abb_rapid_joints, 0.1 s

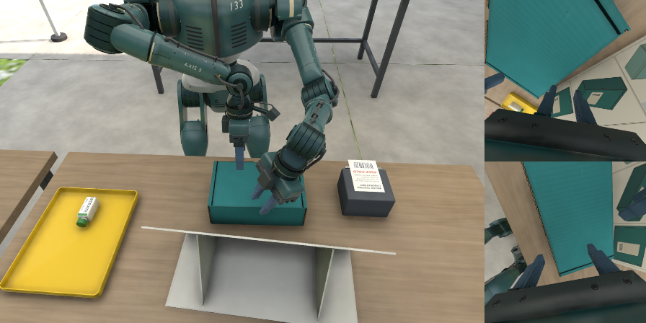R joints 109 3 -115 95 96 -67 6, 441 39 127, 21 -3 -98, 97 -13 21, 82. L joints 62 9 -35 59 60 -99 144, 594 73 119, -1 -41 -91, 92 36 -17, 33. Torso joints 354. Base. Camera 1037 6 731, -69 4 -72, 9 100 -3
T_ROB_R: MoveAbsJ [109.5,3.3,-114.6,94.7,96.1,-67.0,5.6], vmax, fine, tool0;
T_ROB_R: g_MoveTo 82.1;
T_ROB_L: MoveAbsJ [62.2,9.5,-34.8,58.7,59.5,-99.0,143.7], vmax, fine, tool0;
T_ROB_L: g_MoveTo 33.5;
Set_torso [354.2];
Set_base [0.0,0.0,0.0];

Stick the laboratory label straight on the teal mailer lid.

T_ROB_R: MoveAbsJ [111.4,11.9,-115.9,102.2,94.6,-66.5,4.4], vmax, fine, tool0;
T_ROB_L: MoveAbsJ [54.0,19.0,-31.8,77.9,61.3,-98.9,141.6], vmax, fine, tool0;
T_ROB_L: g_MoveTo 40.0;
Set_base [0.1,0.0,0.0];
